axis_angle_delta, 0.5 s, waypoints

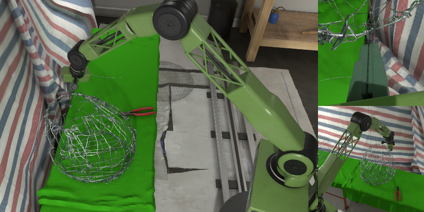R 1042 -56 299, 31 -3 -95, 76 61 22, 0. Camera 373 982 1408, 17 -69 -70, -95 -31 8

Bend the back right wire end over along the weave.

position: 0.1 -0.1 -2.3; rotation: -0.10 0.99 0.05 0.1
